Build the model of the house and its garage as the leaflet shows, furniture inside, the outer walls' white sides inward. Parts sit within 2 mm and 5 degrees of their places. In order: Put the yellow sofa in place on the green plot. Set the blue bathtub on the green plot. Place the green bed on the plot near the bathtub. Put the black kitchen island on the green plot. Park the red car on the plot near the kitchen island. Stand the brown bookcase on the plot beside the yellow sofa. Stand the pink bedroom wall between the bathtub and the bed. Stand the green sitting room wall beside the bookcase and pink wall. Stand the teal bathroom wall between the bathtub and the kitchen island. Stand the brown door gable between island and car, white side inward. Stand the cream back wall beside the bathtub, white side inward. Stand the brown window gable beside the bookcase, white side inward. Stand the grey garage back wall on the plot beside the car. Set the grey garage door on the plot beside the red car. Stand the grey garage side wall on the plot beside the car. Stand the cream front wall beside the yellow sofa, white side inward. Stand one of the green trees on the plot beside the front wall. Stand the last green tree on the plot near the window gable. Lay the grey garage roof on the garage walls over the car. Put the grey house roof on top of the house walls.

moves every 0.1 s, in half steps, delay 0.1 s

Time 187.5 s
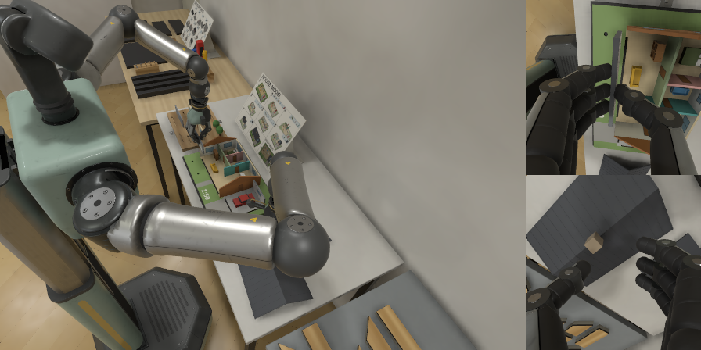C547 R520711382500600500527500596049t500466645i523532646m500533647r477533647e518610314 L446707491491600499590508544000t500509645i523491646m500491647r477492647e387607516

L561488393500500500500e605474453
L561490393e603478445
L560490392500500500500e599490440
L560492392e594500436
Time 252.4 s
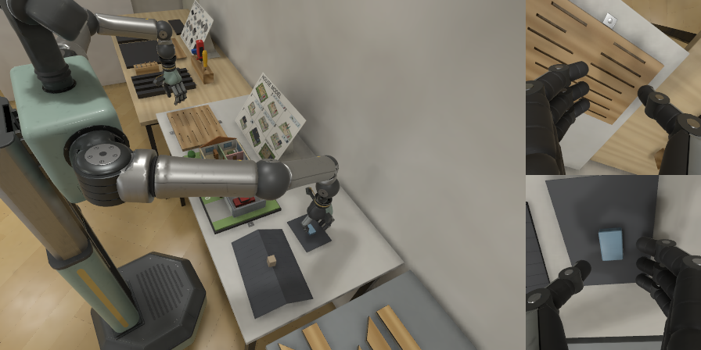C547 R561741412501600499589500546049t500466645i523532646m500533647r477533647e508634371 L404710569501600499420501560053t500536645i523466647m500466647r477466647e338619542

hold
hold
hold
hold
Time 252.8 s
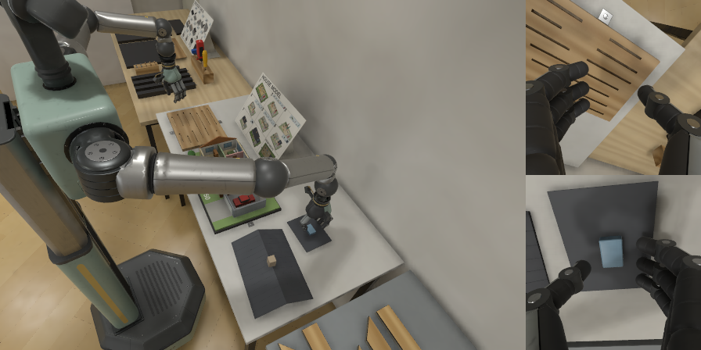C547 R561742412501600499589500546049t500466645i523532646m500533647r477533647e507634373 L404708569501600500420500560053t500536645i523466647m500466647r477466647e337619545

hold
hold
hold
hold
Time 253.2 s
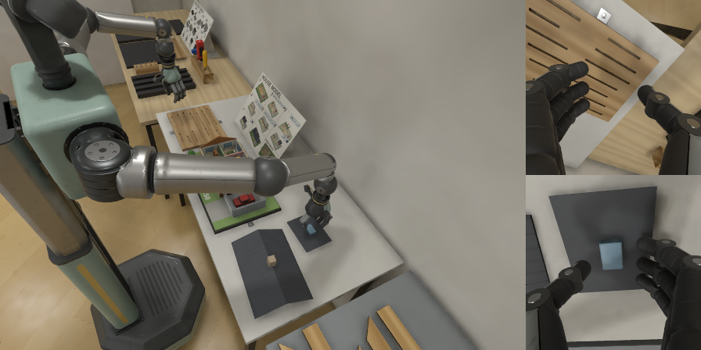C547 R561742413501600499589500546049t500466645i523532646m500533647r477533647e507634374 L403709571501600500420501560053t500536645i523466647m500466647r477466647e337619545

hold
R497508495t500501500i500499500m500499500r500499500
R496518493t500505500i500495500m500495500r500495500
R499526494500498500500t500508500i500492500m500492500r500492500
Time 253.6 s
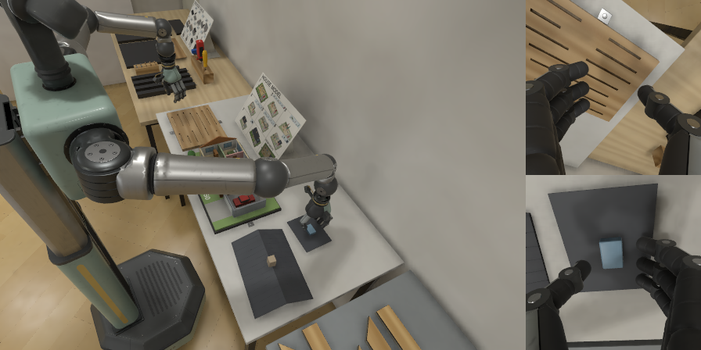C547 R561742413501600499589500546049t500466645i523532646m500533647r477533647e507634373 L403709570501600500420500560053t500536645i523466647m500466647r477466647e337619545

R500526496t500511500i500490500m500489500r500489500
R498522497t500512500i500489500m500488500r500488500
R498514497t500512500i500488500m500488500r500488500
R497508495t500502500i500499500m500499500r500499500
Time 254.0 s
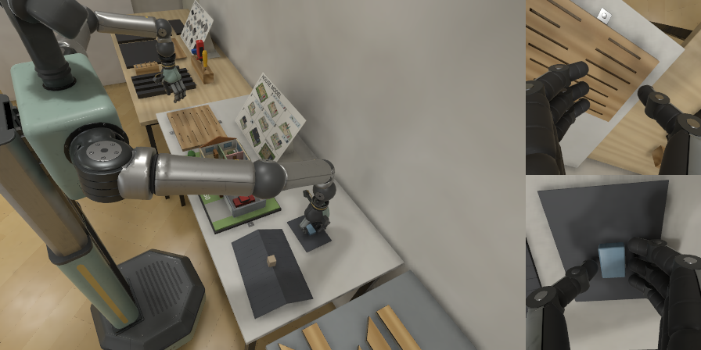C547 R561748412500600499589500546029t500475645i523523646m500523647r477522647e506639376 L403709570501600500420500560053t500536645i523466647m500466647r477466647e337619545

Rt500504498i500500499m500499499r500501499
Rt500508496i500498498m500497498r500500498
Rt500509496i500496498m500495498r500497498
Rt500510497i500494499m500493498r500495499
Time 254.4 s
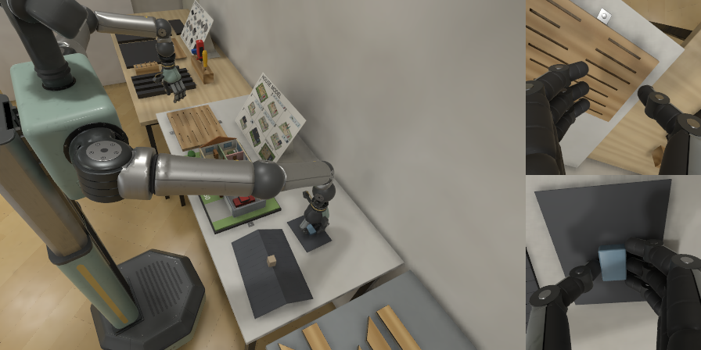C547 R561749412501600499589500546025t500479645i523521646m500521647r477520646e506639376 L403709570501600500420501560053t500536645i523466647m500466647r477466647e337619545

R498496497
R496482498
R493464500500498500500
R476444508500486500500
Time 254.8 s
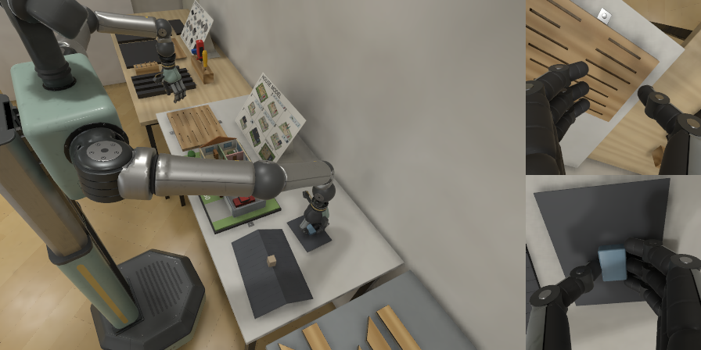C547 R561748412501600499589500546024t500479644i523520646m500520646r477519646e507638375 L403709570501600500420500560053t500536645i523466647m500466647r477466647e337619545

R458436517500474500500
R439442524500462500500
R426456530499454503500e502458485
R424468533499450503500e502462499
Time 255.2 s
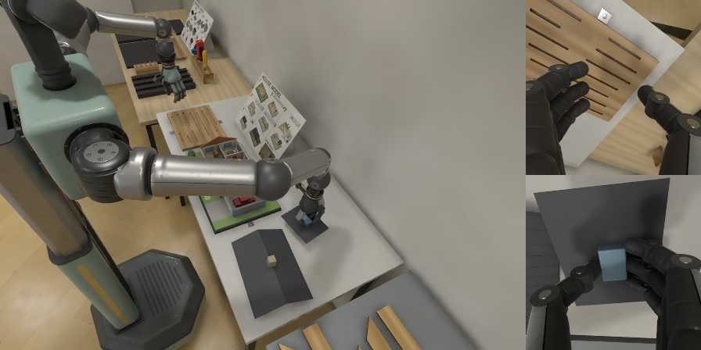C547 R553736415501600499579500562024t500479645i523520646m500520646r477518646e509628366 L403709570501600500420500560053t500536645i523466647m500466647r477466647e337619545

R426474532500450500500
R423480532500450500500
R425482531501450502500
R423486532501448502500
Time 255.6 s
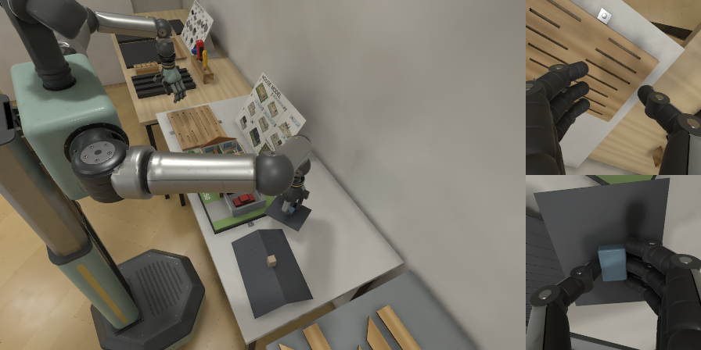C547 R536730423501600499550500587024t500479645i523520646m500520646r477518646e509621365 L403709570501600500420501560053t500536645i523466647m500466647r477466647e337619545

R426488532500450500500
R426492532500452500500e498484530
R425494531501450502500
R426494530498450501500
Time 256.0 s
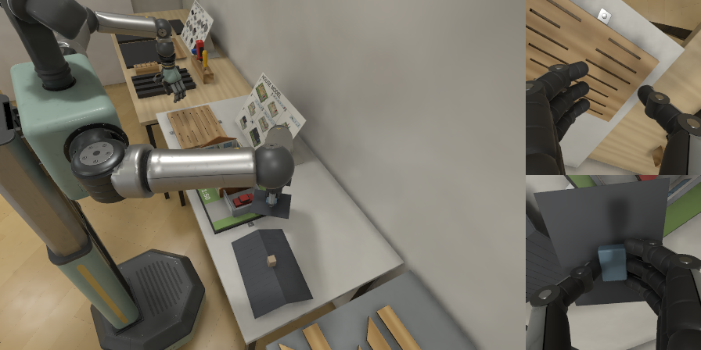C547 R522728430501600499518500598024t500479645i523520646m500520646r477518646e509618368 L403709570501600500420500560053t500536645i523466647m500466647r477466647e337619545

R426498532500450500500
R429502530501454502500
R433504528501456502500
R447508521500466500500e492498543
